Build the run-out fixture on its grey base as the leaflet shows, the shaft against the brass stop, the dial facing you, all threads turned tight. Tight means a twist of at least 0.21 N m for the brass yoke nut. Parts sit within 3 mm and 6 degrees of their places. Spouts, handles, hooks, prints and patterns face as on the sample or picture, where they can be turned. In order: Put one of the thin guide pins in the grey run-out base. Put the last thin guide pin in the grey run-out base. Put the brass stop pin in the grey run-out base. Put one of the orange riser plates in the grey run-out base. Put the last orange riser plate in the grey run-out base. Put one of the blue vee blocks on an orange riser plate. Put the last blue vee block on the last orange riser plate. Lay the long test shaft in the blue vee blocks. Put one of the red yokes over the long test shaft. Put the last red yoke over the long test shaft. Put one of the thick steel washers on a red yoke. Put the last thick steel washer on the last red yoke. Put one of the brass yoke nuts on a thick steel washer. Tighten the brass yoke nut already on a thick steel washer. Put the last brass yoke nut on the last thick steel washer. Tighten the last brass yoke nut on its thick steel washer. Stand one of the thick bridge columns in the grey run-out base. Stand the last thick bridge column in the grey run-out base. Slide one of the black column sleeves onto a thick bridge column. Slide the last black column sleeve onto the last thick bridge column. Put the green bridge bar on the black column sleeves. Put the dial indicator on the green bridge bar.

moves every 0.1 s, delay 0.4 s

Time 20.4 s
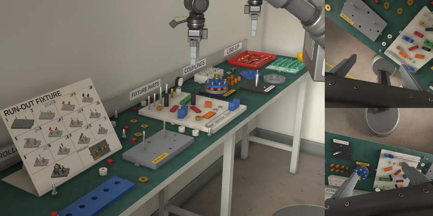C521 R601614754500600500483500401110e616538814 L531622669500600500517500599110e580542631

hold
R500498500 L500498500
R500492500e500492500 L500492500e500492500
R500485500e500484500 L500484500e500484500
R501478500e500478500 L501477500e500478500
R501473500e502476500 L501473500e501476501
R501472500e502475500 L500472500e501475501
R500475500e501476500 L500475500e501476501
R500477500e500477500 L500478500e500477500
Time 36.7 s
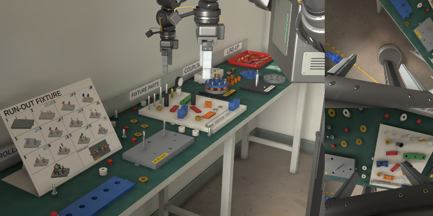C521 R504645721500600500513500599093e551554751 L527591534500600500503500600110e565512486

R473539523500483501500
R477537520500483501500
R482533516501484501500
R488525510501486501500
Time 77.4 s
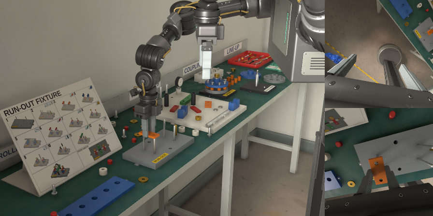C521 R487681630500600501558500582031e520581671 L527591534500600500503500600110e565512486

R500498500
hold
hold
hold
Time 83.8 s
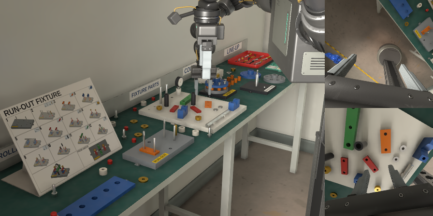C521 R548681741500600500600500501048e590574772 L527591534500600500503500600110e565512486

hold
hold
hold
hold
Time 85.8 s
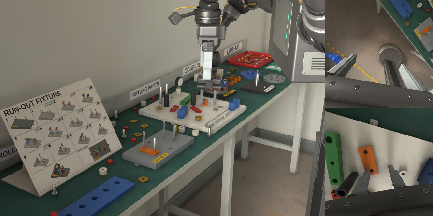C521 R553697752498600500599502489033e588579771 L527591534500600500503500600110e565512486

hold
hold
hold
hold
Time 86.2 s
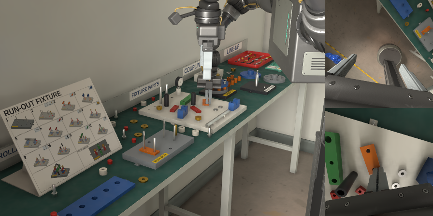C521 R554697751499600501599501489000e588579770 L527591534500600500503500600110e565512486

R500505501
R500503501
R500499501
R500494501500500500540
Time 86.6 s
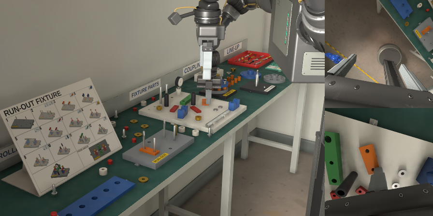C521 R554697751500600501599500489000e588579770 L527591534500600500503500600110e565512486

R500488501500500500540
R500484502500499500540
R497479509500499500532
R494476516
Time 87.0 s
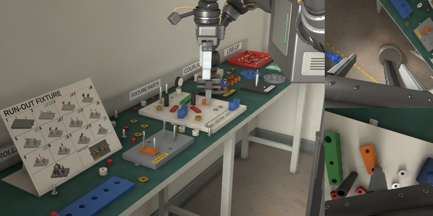C521 R554696751500600500599500489002e589579771 L527591535500600500503500600110e565512486

R494481519
R495490515500499500500
R497497509
R498499503
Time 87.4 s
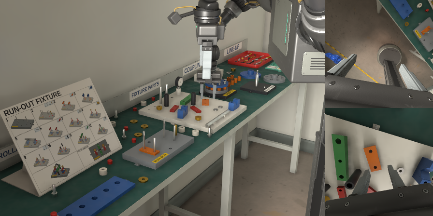C521 R553688755500600500599500490049e593575772 L527591534500600500503500600110e565512486

hold
hold
hold
R500503500
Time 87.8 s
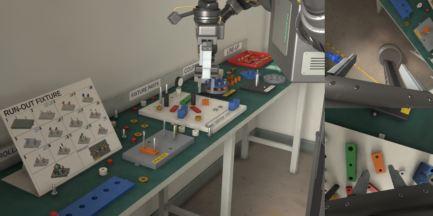C521 R551685759500600500600500491049e595574773 L527591535500600500503500600110e565512486

R500507500
R500513500
R500517500
R501521500
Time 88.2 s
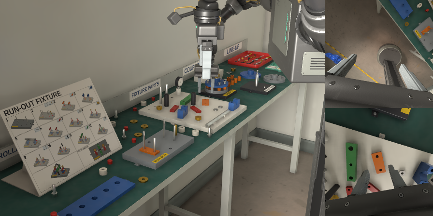C521 R551686759500600500600500491049e594574773 L527591534500600500503500600110e565512486

R500522500
R500518501
R500513500
R501507500
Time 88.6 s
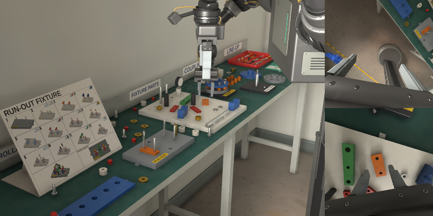C521 R551692759500600500600500491049e591577772 L527591534500600500503500600110e565512486

R500503500
hold
hold
R500500500500500500460
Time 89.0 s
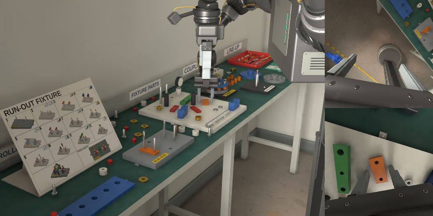C521 R551698759500600500600500491049e588580770 L527591535500600500503500600110e565512486

R500500500500500500460
R500500500500500500460
R500500500500500500466
hold
hold
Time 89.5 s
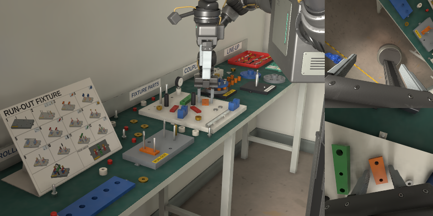C521 R551698759500600500600500491042e588580770 L527591534500600500503500600110e565512486

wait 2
R500493499
R500484499
R500469500500498500500
R500457498500494500500
R497449491500490500500
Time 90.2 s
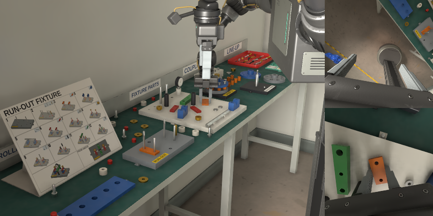C521 R551698759500600500600500491031e588580771 L527591534500600500503500600110e565512486

R493448482500488500500
R486456470500487500500e493487500
R481468458500486499500
R477481450500486499500
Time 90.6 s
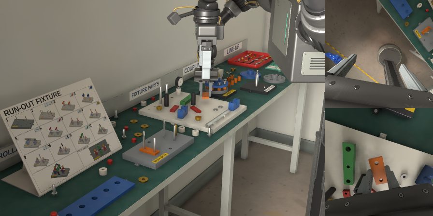C521 R551685759500600500600500496031e596573773 L527591535500600500503500600110e565512486

R476491446500486499500
R476498444499486500500
R477501445499487500500
R477502445500487500500e446502474
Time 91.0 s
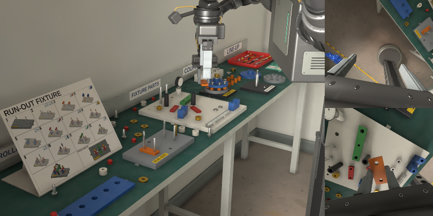C521 R545669745500600501599500515031e589570772 L527591535500600500503500600110e564512486

R476502445500486500500e444502467
R476502444500486500500e447501465
R476502444500486500500
R476502445500487500500
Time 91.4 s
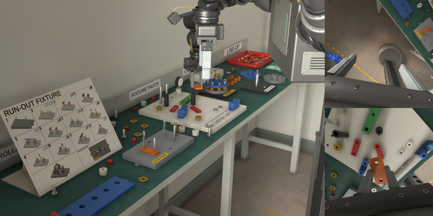C521 R536668723500600500594500533031e567571763 L527591534500600500503500600110e564512486

R476501445499486500500
R476501445499486500500
R476502445500486500500
R477503445500487500500e467504448
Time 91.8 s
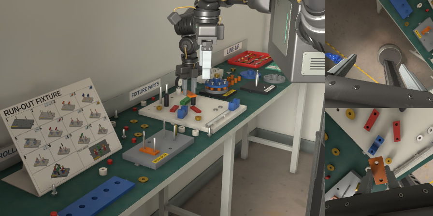C521 R526669701500600501586500551031e546572747 L527591534500600500503500600110e565512486

R477504446500487501500e471502447
R478506449500486501500
R481509456500487500500
R487511471499489500500
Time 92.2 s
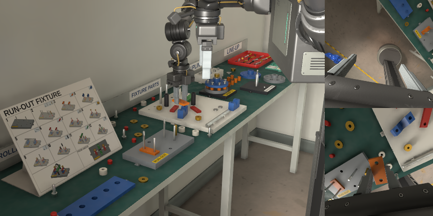C521 R516670679501600500575499567031e531575727 L527591535500600500503500600110e565512486

R494512486499492501500
R499509497
hold
R500499501500500500500
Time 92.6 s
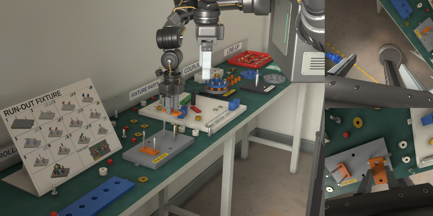C521 R507673659501600501561499579031e523577709 L527591534500600500503500600110e565512486

R500499500
hold
R500500500
R500502501
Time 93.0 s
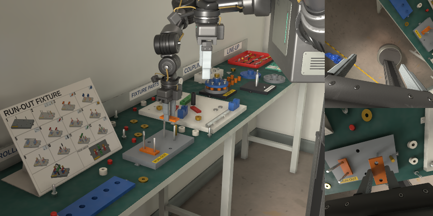C521 R506676658500600500557500582031e523578708 L527591535500600500503500600110e565512486

R500503501500501500500
R501505501
R500505500
R500506500
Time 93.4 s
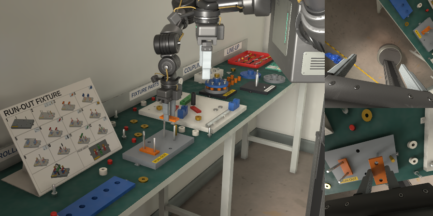C521 R506676657500600500557500582031e523579708 L527591534500600500503500600110e565512486

R500506500
R501506500
R501505500
R500505500
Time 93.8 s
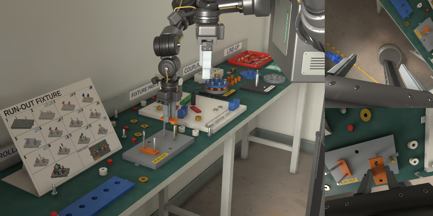C521 R506679658500600500557500582031e523580708 L527591534500600500503500600110e565512486

R500505500
R500505500
R500506500
hold
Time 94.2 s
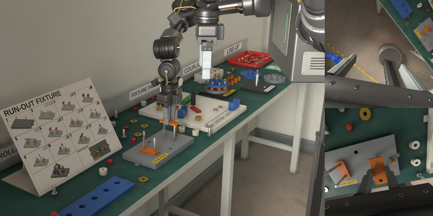C521 R506681658500600500558500582031e523582707 L527591534500600500503500600110e565512486

R501502500
hold
hold
R500500500
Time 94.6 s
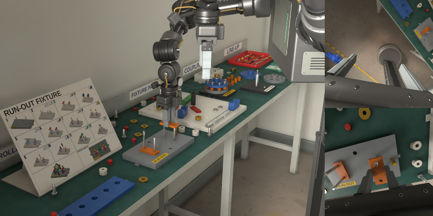C521 R506684658500600500558500582031e524584707 L527591534500600500503500600110e565512486

R500508500
R500516500500499500500
R500522501
R500524501
R500521500
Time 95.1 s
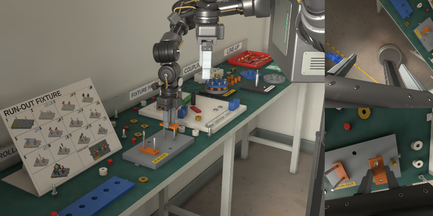C521 R506684658500600500557500582031e524585707 L527591534500600500503500600110e565512486

R501517500
R501511500
R501507500500500500513
R500503500
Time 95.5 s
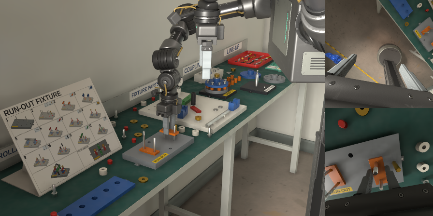C521 R506693658500600500557500582031e525591705 L527591534500600500503500600110e565512486

hold
hold
R500499500
R500493500e498492501
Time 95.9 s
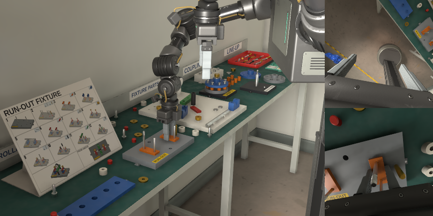C521 R506698658500600500557500582034e525594704 L527591534500600500503500600110e565512486

R500484500
R500470500
R501457501500501500497
R502448507500506500500
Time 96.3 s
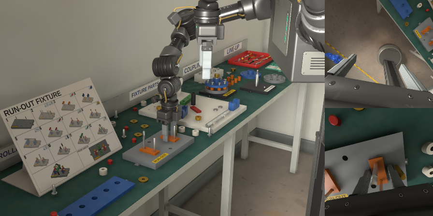C521 R506698658500600500557500582044e525593704 L527591534500600500503500600110e565512486

R504448517500512500500
R508458532500521499500e509470536
R512473546500528499500
R515490555500531499500
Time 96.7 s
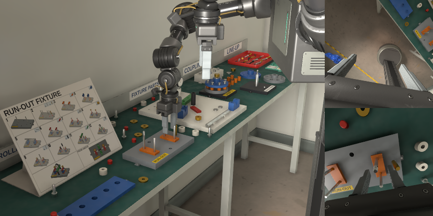C521 R506684658499600500558500582044e524582709 L527591534500600500503500600110e564512486

R515501558500532500500
R516509559500532499500
R515512558500532499500
R515514557500532500500
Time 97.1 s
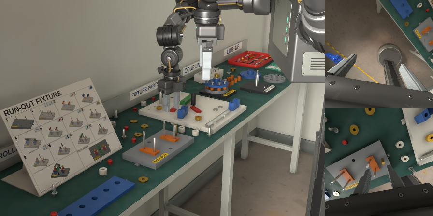C521 R510669672499600500580500560041e530574726 L527591534500600500503500600110e565512486

R515515555500531500500e536503537
R513515551500531500500e533504530
R511516545501530500500e530505525
R509515533501525500500
